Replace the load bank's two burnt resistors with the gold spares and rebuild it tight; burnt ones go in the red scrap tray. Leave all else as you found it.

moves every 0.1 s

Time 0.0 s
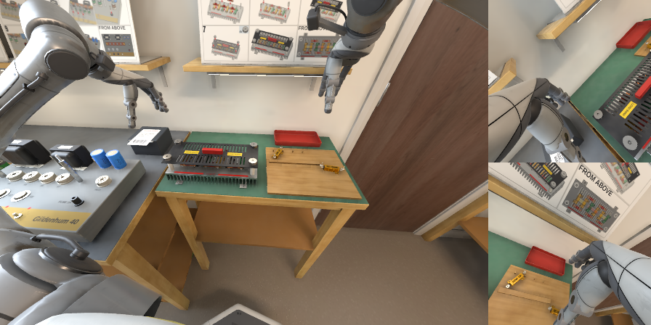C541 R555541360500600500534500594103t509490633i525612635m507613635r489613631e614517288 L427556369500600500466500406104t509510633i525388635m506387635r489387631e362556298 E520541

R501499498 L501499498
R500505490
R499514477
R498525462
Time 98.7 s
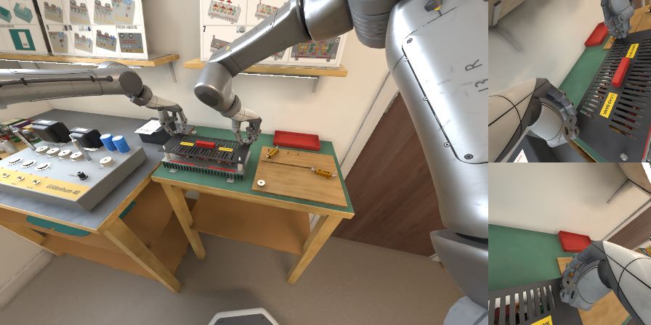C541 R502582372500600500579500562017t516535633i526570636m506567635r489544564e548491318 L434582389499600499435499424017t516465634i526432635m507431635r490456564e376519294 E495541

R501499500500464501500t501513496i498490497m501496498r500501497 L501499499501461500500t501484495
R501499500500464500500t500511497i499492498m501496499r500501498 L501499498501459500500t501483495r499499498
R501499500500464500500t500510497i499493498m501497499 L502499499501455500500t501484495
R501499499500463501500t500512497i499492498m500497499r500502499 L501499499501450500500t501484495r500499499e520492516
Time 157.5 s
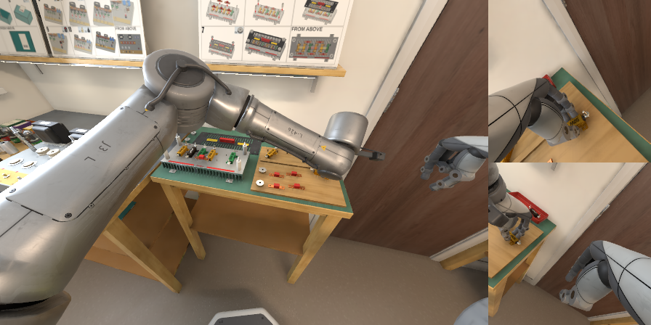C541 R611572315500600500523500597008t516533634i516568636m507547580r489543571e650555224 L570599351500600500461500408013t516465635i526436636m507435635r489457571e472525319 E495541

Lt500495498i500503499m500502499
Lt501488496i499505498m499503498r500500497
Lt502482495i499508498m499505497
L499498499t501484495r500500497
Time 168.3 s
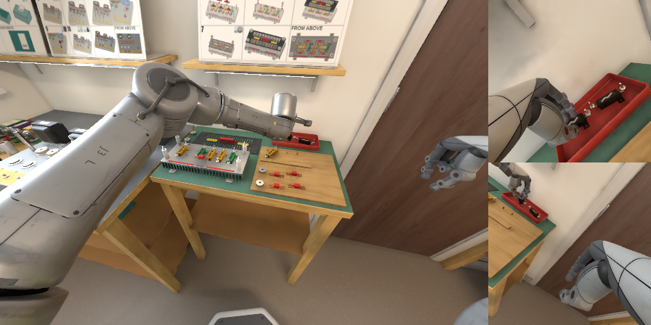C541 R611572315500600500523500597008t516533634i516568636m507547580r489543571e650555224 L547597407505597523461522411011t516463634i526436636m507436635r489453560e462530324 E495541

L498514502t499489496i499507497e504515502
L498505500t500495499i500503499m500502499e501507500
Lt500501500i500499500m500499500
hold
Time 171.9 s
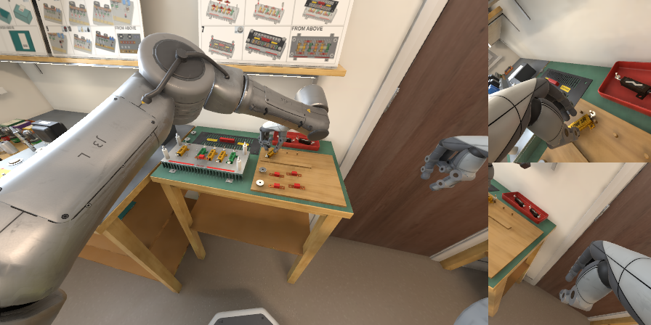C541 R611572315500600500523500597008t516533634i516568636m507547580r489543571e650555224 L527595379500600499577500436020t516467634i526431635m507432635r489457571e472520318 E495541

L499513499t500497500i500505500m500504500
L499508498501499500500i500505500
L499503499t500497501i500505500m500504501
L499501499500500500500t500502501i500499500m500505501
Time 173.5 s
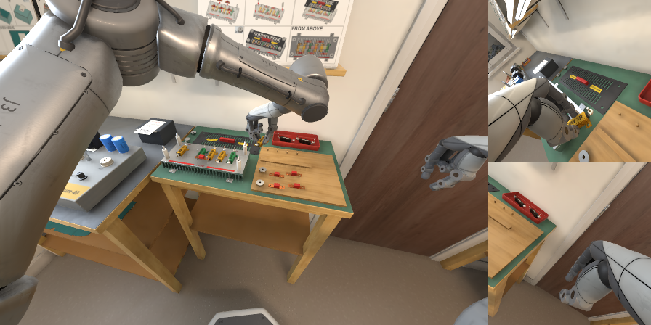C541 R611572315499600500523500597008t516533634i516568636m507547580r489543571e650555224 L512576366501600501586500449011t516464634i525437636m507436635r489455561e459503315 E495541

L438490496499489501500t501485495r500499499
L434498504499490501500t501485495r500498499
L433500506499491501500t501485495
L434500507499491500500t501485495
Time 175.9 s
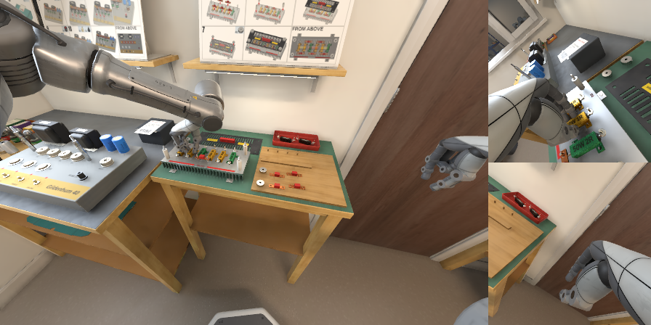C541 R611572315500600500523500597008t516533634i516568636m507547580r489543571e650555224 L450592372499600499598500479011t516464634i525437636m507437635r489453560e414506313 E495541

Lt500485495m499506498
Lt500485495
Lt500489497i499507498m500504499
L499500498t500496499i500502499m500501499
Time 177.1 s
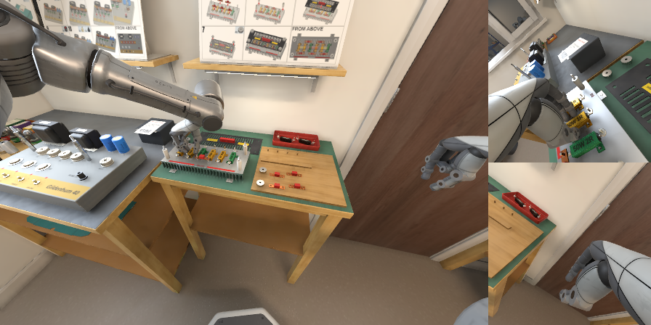C541 R611572315500600500523500597008t516533634i516568636m507547580r489543571e650555224 L450592372499600499598500479020t515468634i526433636m507432635r489453560e414506313 E495541

R498499499 Lt500499500i500499500m500498500r500501502
R488499502 L500498499501501500500m500501501r500502505
R474500507 L500496499i500499500
R458500512500499500500e504462533 L499485499m500501500r500502505
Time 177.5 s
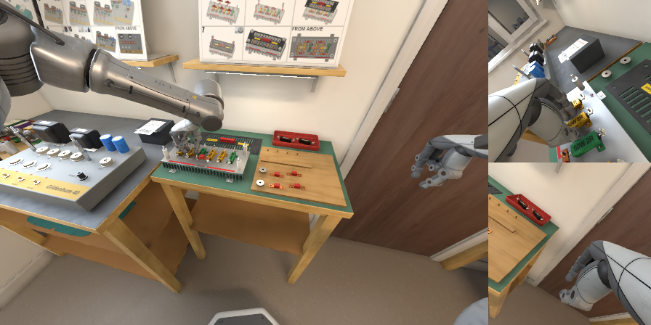C541 R605573318500600500523500597008t516533634i516568636m507547580r489543571e651551227 L450591372499600500598501478019t516467634i526432636m507432635r489455565e413506313 E495541

R446501516e502448545 L498472500i500499500m499500500r500501505
R440501518500499500500e495433555 L491459501500507500500t500501500i500499500m499498500r500501505
R438501518 L481455501499516500500m500498500
R437501517501499500500 L472463502500525499500e464485474
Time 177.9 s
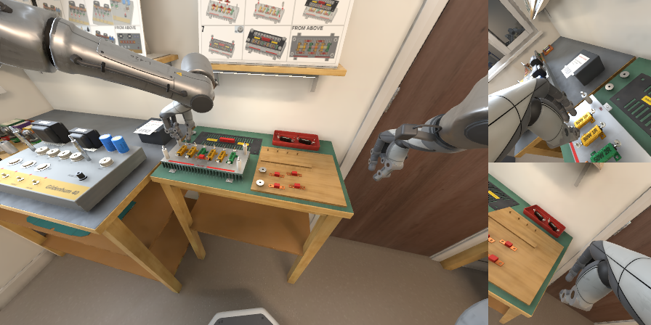C541 R581573325500600500522500598008t516533634i516568636m507547580r489543571e649524248 L445575373499600499593500464021t515468634i526431636m507430635r489456570e408499307 E495541

R436501517 L466477503500530499500r500500501e456494472
R437505518500499501500e449431566 L464487504500533500500e452503472
R438509519500499501500e441443565 L464491505500533500500e451509471
R444519517501499501500e440459563 L465491505500533499500e453511469
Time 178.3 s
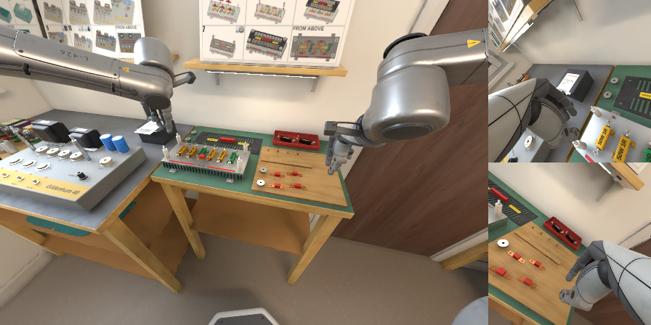C541 R556577333501600500521500598008t516533634i516568636m507547580r489543571e629495275 L432569375499600499567500426021t515468634i526431636m507430635r489456571e390498295 E495541

R451528514501499501500e442476560 L465491504500533499500e456512468
R466531509e455491549 L465490504501533499500e460513468
R482529505e472502535 L465490504501533499500
R494519501e488505519 L465489504501533499500
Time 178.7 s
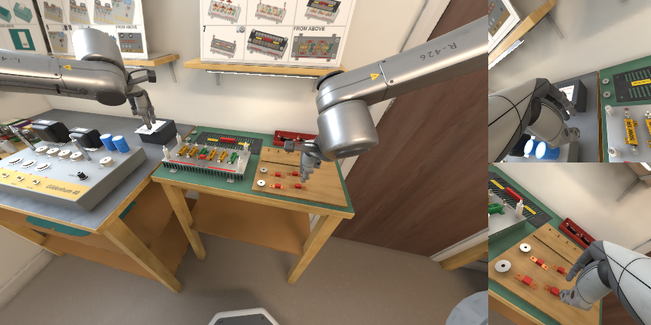C541 R545588336501600500520500598008t516533634i516568636m507547580r489543571e611490295 L419567377499600499532499405021t515468634i526431636m507430635r489456571e374503281 E495541

Re496503507 L466489505501533499500
R501500499 L466490505500533499500
L465490505500533500500
L465490505501533500500
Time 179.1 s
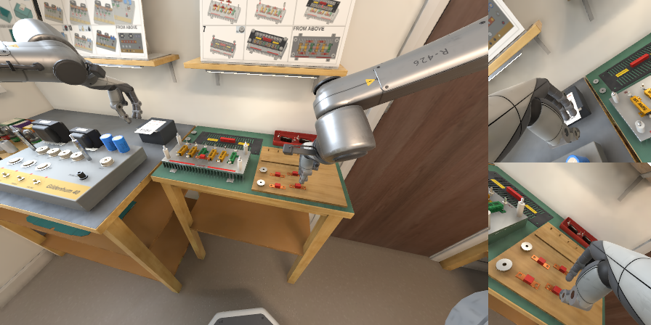C541 R544590336500600500520500598008t516533634i516568636m507547580r489543571e610490296 L403562380500600499479499402021t515468634i526431636m507430635r489456571e366508273 E495541

L466490505501532500500
L472491504500527500500
L480493503500521500500
L490496501500513500500
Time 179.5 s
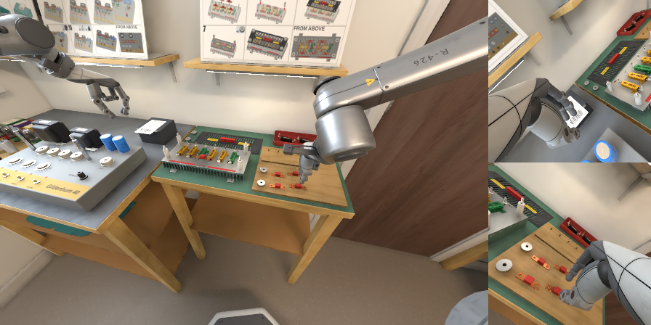C541 R544590336500600500520500598008t516533634i516568636m507547580r489543571e610490296 L392559382500600500447500415021t515468634i526431636m507430635r489456571e365512274 E495541

L496498499
hold
hold
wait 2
R501500500 L502499499
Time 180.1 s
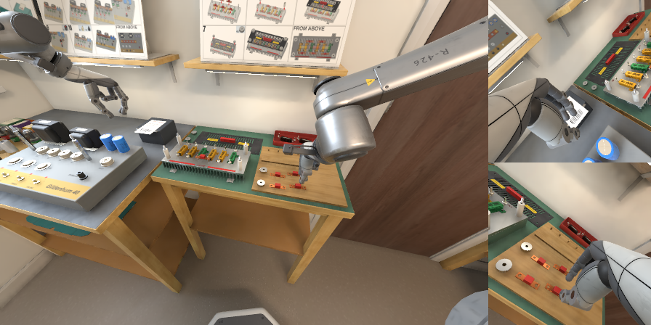C541 R544590336500600500520500598008t516533634i516568636m507547580r489543571e610490296 L391559382500600500445500416021t515468634i526431636m507430635r489456571e365513275 E495541

R502500500 L503499499
hold
hold
hold
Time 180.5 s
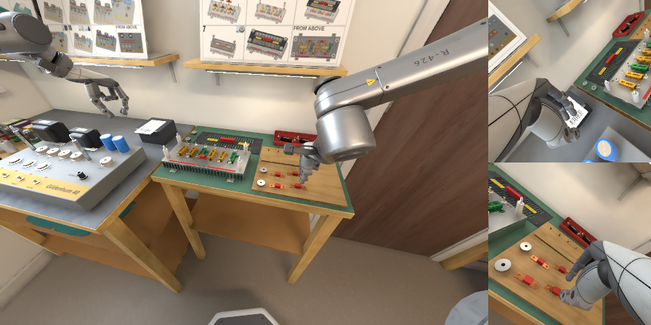C541 R545590336500600500520500598008t516533634i516568636m507547580r489543571e610490296 L392559382500600500445500416021t515468634i526431636m507430635r489456571e365513275 E495541

R500509499
R499518500500501500500
R499521500
R500518499t500501500i500497500
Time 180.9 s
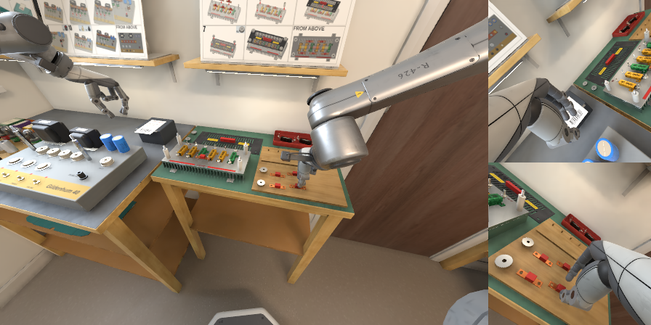C541 R544595337500600500521500598008t516533634i516568636m507547580r489543571e607493301 L392559382500600500445500416021t515468634i526431636m507430635r489456571e365513275 E495541

R501513498t501504500i501494500
R501508498i501494500
R500503499t501504500i501494500
Rt501504500i500499499
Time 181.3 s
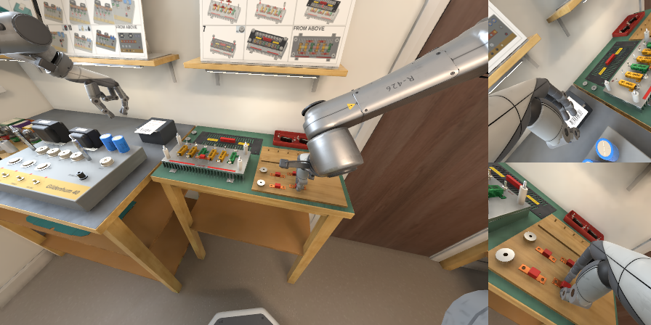C541 R544600337500600500521500598002t516536634i517563636m507547580r489543571e606495304 L392559382500600500445500416021t515468634i526431636m507430635r489456571e365513275 E495541

Rt500501500i500496499
R501500499t500505498i501492497m500500498r500500499
Rt501509497i502488496m500500496r500500497
R501498499t501511496i502488496
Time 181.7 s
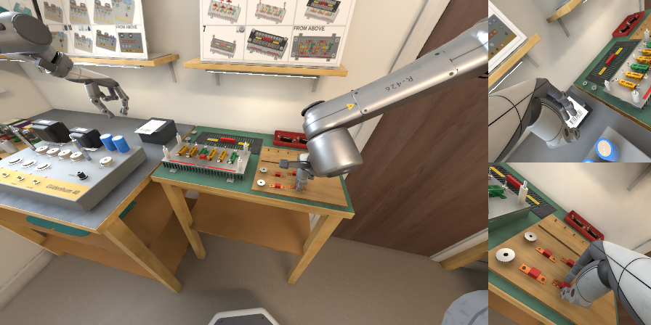C541 R544600337500600500521500598001t516536634i517561635m507547578r489543570e606495304 L392559382500600500445500416021t515468634i526431636m507430635r489456571e365513275 E495541

R500494499t501512496m500500497r500500497
R499482500t501511497m500500497r500500497e502490490
R496468501t501511497m500500497r500500497e503484483
R485455504t501511497m500500497r500501497e497479483
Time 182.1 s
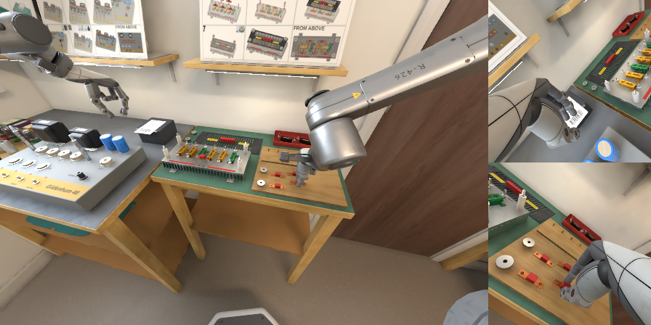C541 R543593337500600500521500598001t516537634i517561635m507547574r489543566e607491299 L392559382500600500445500416021t515468634i526431636m507430635r489456571e365513275 E495541

R472451507t501511497m500500497r500501497e485478490
R457458512t501511497m500500497r500501497e467479504
R446471515t501511497m500500497r500501497e452484517
R439485518500501500500t501511497m500500497e442490525
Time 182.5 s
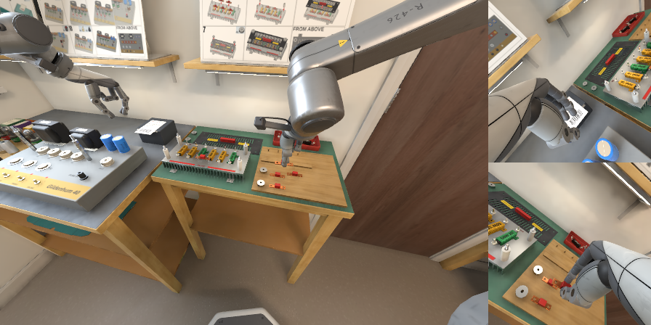C541 R527577342500600500521500598001t516537634i517561636m507548570r489545562e595483300 L392559382500600500445500416021t515468634i526431636m507430635r489456571e365513275 E495541

R437494518t501511496m500501497r500501499e438497526
R437498518t501511496r500502499e439502525
R437499518t501511497e440506522
R437500518t501511497e441509519
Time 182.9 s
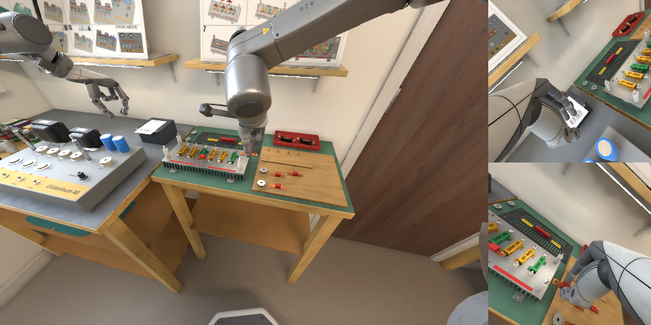C541 R501575349501600499522500598001t516537634i517561636m507549568r489547560e570482309 L392559382500600500445500416021t515468634i526431636m507430635r489456571e365513275 E495541

R437500518t501511497e442513516
R438500518t501511497e443516514
R437500519t501511497e444520512
R438500519t501511497e444523509
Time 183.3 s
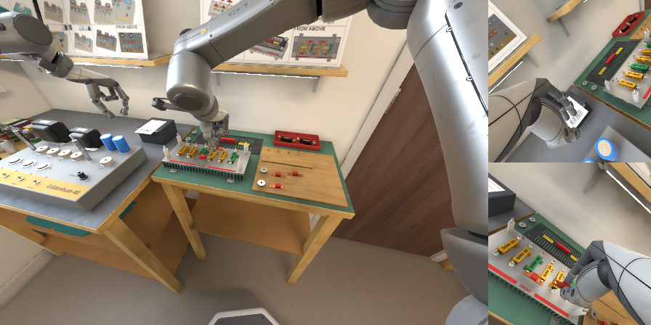C541 R475575357501600499522500598001t516537634i517561636m507549568r489547560e546487314 L392559382500600500445500416021t515468634i526431636m507430635r489456571e365513275 E495541

R438501519501501501500t501511496e444526506
R441504518t501511496
R447510516t501511497
R465518511t501511497
